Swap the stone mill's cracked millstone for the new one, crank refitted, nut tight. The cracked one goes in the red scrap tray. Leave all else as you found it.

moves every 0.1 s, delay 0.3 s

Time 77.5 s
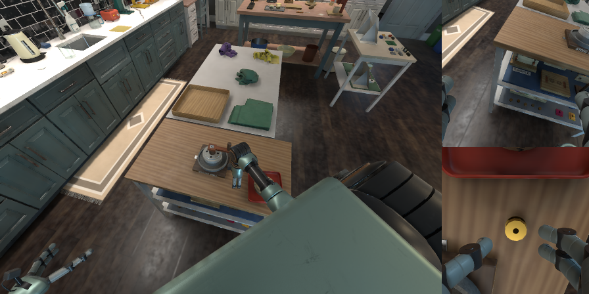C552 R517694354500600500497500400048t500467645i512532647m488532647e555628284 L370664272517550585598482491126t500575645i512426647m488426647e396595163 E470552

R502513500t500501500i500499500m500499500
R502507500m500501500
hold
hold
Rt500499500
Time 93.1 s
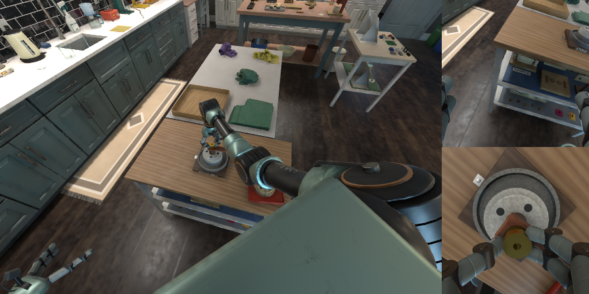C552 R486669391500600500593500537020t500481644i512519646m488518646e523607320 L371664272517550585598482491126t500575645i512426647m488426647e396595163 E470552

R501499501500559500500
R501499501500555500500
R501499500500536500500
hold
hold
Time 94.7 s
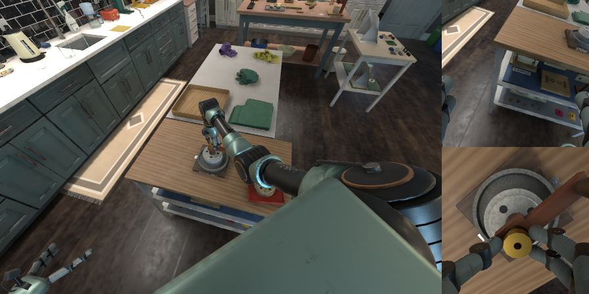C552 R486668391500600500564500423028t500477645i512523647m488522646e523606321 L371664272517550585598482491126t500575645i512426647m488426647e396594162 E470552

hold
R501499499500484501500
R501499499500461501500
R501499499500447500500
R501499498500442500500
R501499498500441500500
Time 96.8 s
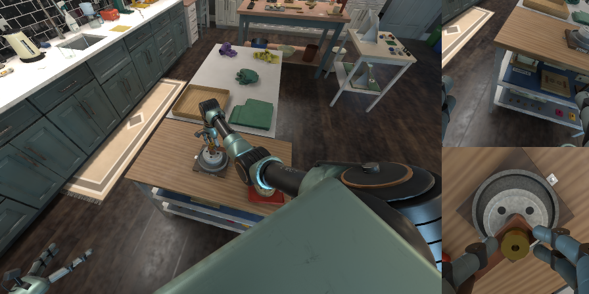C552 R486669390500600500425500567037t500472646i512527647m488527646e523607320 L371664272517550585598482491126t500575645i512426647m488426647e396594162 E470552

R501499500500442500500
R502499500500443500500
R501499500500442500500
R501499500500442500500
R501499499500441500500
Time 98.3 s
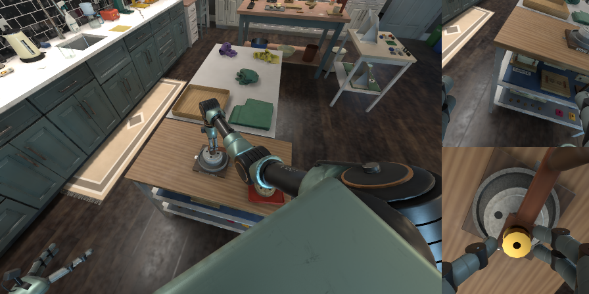C552 R486668391500600500527500404037t500472646i512527647m488527646e523606320 L371664272517550585598482491126t500575645i512426647m488426647e396594162 E470552

Rt500506500i500495500m500496501
R502499499
Rt500506500i500495500m500495500
Ri500495500m500494500
Rt500503499i500498499m500497499
Rt500506498i500496499m500496499
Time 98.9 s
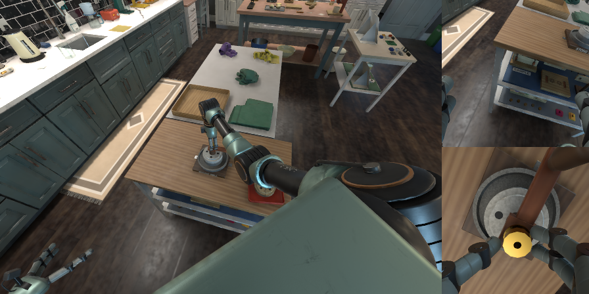C552 R486668391500600500527500404030t500477646i512523647m488525647e523606320 L371664272517550585598482491126t500575645i512426647m488426647e396594162 E470552

R501499500500516500500
R502499500500539500500i500496499m500497499
R502498499500554500500t500504499m500498499
R502498499500558500500
R502499499500559500500
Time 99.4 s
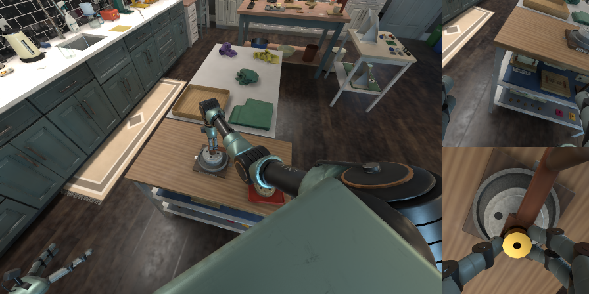C552 R486668391500600500511500401023t500480645i512521647m488520646e523606321 L371664271517550585598482491126t500575645i512426647m488426647e396594162 E470552

R501499498500559500500t500505498
R501499498501559500500t500506498i500496499m500498500
R501499498500559500500
R501499498500558500500i500496499
R500498498500558500500
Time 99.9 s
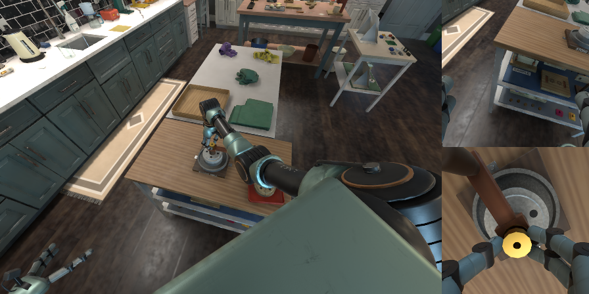C552 R486668391500600500420500439023t500479646i512521646m488520646e523606320 L371664271517550585598482491126t500575645i512426647m488426647e396594162 E470552

R500499498500559500500m500498499
R500499498500559501500
R500498498500558501500
R499498499500559500500
R499499499500559500500
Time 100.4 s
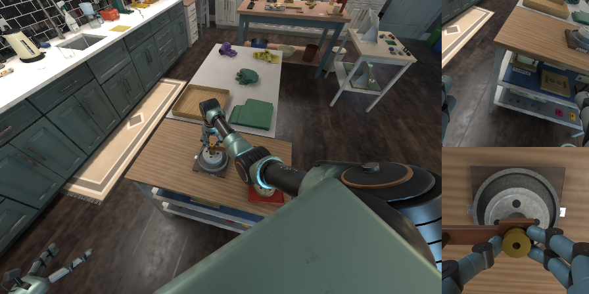C552 R487669391501600500404501529023t500479646i512520646m488519646e523606320 L371664271517550585598482491126t500575645i512426647m488426647e396594162 E470552

R499498499501558500500
R499498500501559500500
R499499500500558500500
R499498500500559500500
R499498501501558500500
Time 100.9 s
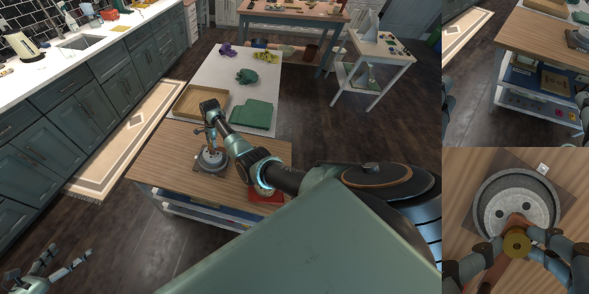C552 R486669390500600500487500599023t500480646i512520646m488520646e523607320 L371664272517550585598482491126t500575645i512426647m488426647e396594162 E470552

R499499501501559500500
R500499501501558501500
R501498501500559500500
R501499500500559500500m500495499
R501499500500559500500
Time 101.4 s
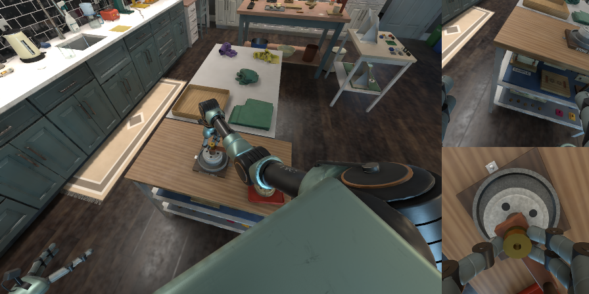C552 R486669391500600500580500560022t500480645i512520646m488521646e523606320 L371664272517550585598482491126t500575645i512426647m488426647e396595162 E470552

R502499499500558500500
R502499498500558500500i500499500m500492498
R501499496500558500500
R500499496500543500500
Ri500502500
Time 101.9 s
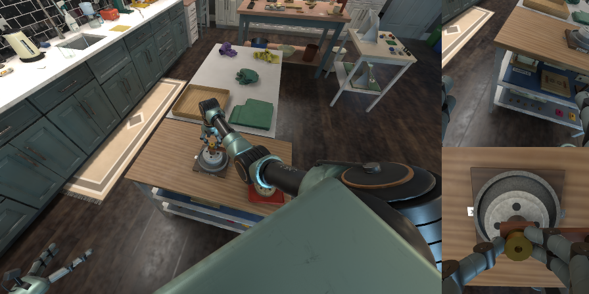C552 R486669391500600500596500472021t500481645i512517646m488522647e523606320 L371664271517550585598482491126t500575645i512426647m488426647e396594162 E470552

R498499496499505501500
hold
hold
R498499496500500500500t500504499
Rt500502499i500499500m500497499
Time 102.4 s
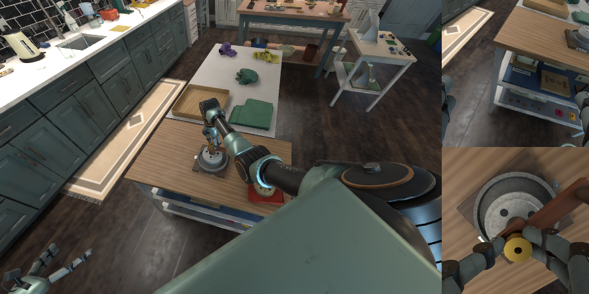C552 R486669391500600500564500423021t500481645i512516645m488522647e523606320 L371664271517550585598482491126t500575645i512426647m488426647e396594162 E470552

Rt500499500i500498500m500501500
Rt500498500i500499500m500503500
Rt500497500i500501500m500504500
Rt500496500i500503500m500505500
Rt500494500i500507500
Ri500509500m500502500
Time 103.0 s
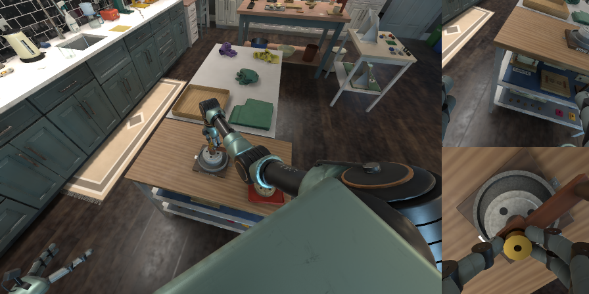C552 R486669391500600500563500423024t500479645i512518646m488523647e523606320 L371664271517550585598482491126t500575645i512426647m488426647e396594162 E470552

Ri500509500
Ri500504501
R502499499500499500500t500499500i500500501
R502499499500483500500
R501499499500460500500
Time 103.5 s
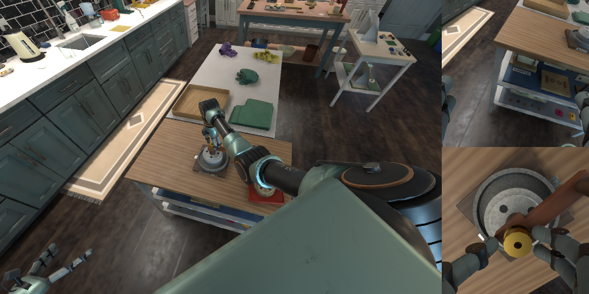C552 R486669391500600500564500423037t500473645i512527646m488527647e523606320 L371664272517550585598482491126t500575645i512426647m488426647e396594162 E470552

R501499499500445500500
R501499499500442500500
R501499499500440501500
R501500499500441501500
R502500499500458500500
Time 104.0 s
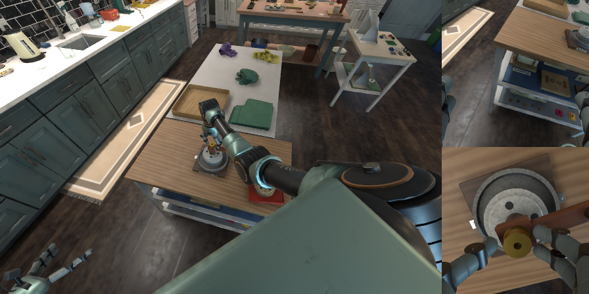C552 R486669391500600500591500460038t500472645i512527647m488527647e523606320 L371664272517550585598482491126t500575645i512426647m488426647e396594162 E470552

R502499499500480500500
hold
hold
hold
hold
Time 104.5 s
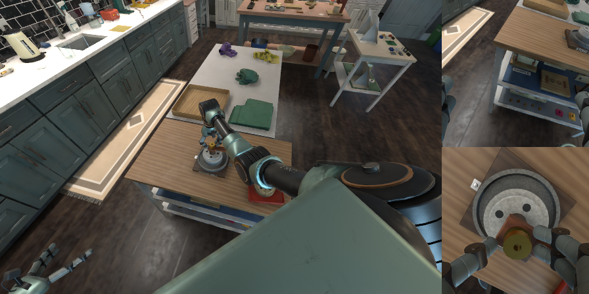C552 R486669391500600500592500538038t500472645i512527647m488527647e523606320 L371664272517550585598482491126t500575645i512426647m488426647e396594162 E470552

hold
R502499499
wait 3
Rt500506500i500494500m500493500
Rt500511500m500489500
Rt500507500i500494500m500494500
Rt500505500i500494500m500494500
Rt500502499i500498499m500497499
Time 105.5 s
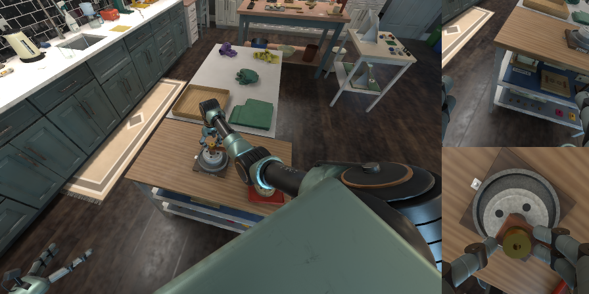C552 R486669391500600500592500538036t500473645i512526647m488526647e523607320 L371664272517550585598482491126t500575645i512426647m488426647e396594162 E470552

Rt500512495i500491496m500489496
Rt500521491i500485494m500483493
Rt500523490i500484494m500482493
R501499499500503500500
R501499499500512500500t500521491
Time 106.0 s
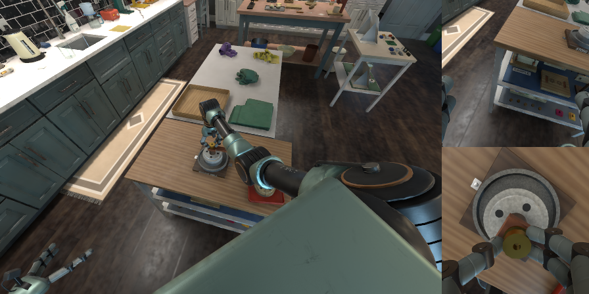C552 R486669390500600500592500538021t500481645i512519646m488518646e523607320 L371664271517550585598482491126t500575645i512426647m488426647e396594162 E470552

R502499500500521500500
R502499500500524500500t500516493i500489496m500486495
R502499499500522500500t500517493m500485495
R502499499500514500500t500519492i500488496m500482494
Rt500521491i500487496m500480493
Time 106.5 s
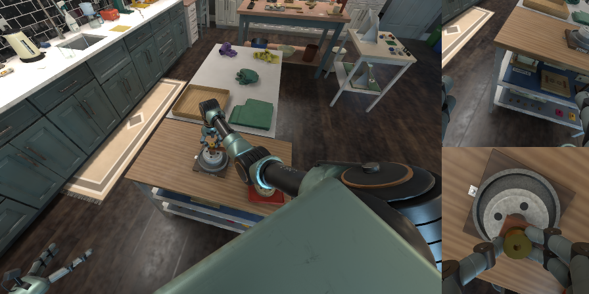C552 R486669391500600500598500519020t500481645i512518646m488519646e523606320 L371664271517550585598482491126t500575645i512426647m488426647e396594162 E470552

Ri500488496m500480492
Rt500520491i500490496
R502499497t500513495i500493498m500487496
Rt500503499i500498499m500497499
Rt500499500i500501500m500501500
Rt500498500i500503500m500502500
Rt500497500i500504500m500503500
Rt500495500i500507500m500505500
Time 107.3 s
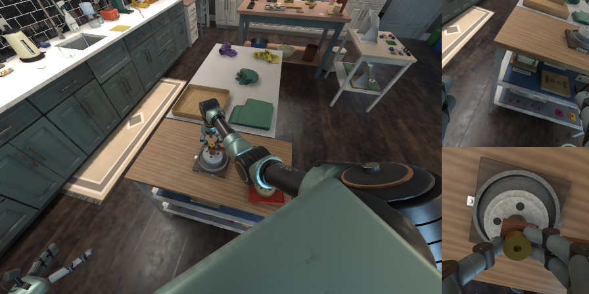C552 R486669391500600500600500504022t500480645i512517646m488521647e523606320 L371664271517550585598482491126t500575645i512426647m488426647e396594162 E470552

Rt500490500i500512500m500508500
Rt500492500i500512500
Rt500495500i500507500
Ri500502500
R501496500
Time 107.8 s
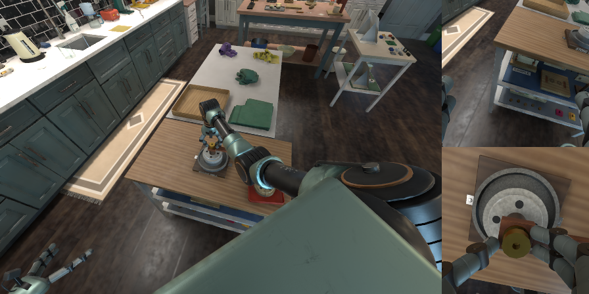C552 R486669391500600500600500503038t500472645i512526646m488527647e523607320 L371664272517550585598482491126t500575645i512426647m488426647e396594162 E470552

R501489499
R502481499502499501500
R504476496507494503500
R506473494512488506500
R510475489516485506500
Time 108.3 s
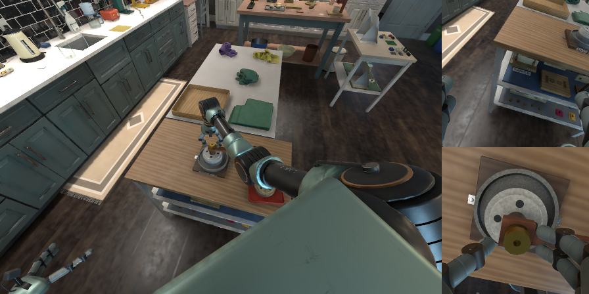C552 R486665390500600501600500504044t500469645i512531646m488530647e524607319 L371664271517550585598482491126t500575645i512426647m488426647e396594162 E470552

R513478485519483506500
R516482482521482505500
R517484481523481505500
R520486478526481503500
R523488474528480502500
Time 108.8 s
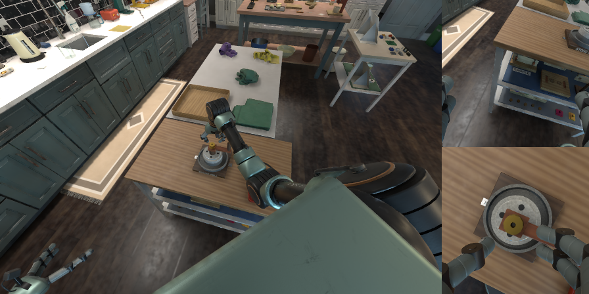C552 R490654386488596524596505527044t500469645i512530646m488530647e532618308 L371664271517550585598482491126t500575645i512426647m488426647e396594162 E470552

R520492476522485500500
R515495483514491500500
R507498492507496500500
hold
hold
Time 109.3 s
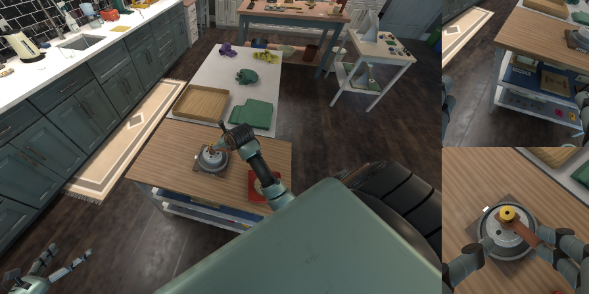C552 R498648376473579555583491554044t500469645i512530646m488530647e554628283 L370664272517550585598482491126t500575645i512426647m488426647e396595163 E470552

R501500500
hold
hold
hold
hold
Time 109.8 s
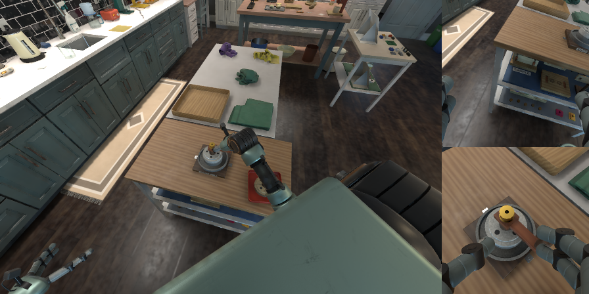C552 R499648375472577558582488556044t500469645i512530646m488530647e559628279 L371664272517550585598482491126t500575645i512426647m488426647e396595163 E470552

hold
hold
hold
hold
hold
hold
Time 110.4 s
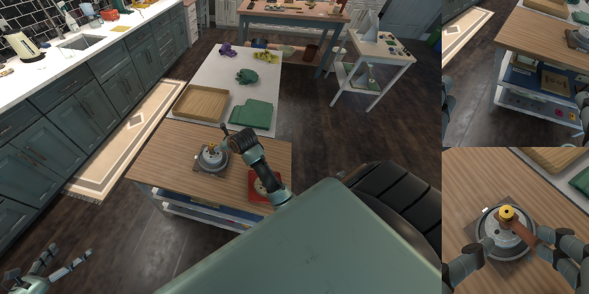C552 R499648375472577558582489556044t500469645i512530646m488530647e559628279 L370664272517550585598482491126t500575645i512426647m488426647e396595163 E470552

hold
hold
hold
hold
hold
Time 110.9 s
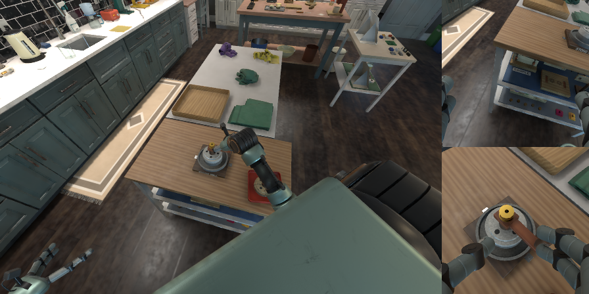C552 R499647375472577558582489556044t500469645i512530646m488530647e559628279 L370664272517550585598482491126t500575645i512426647m488426647e396595163 E470552

done
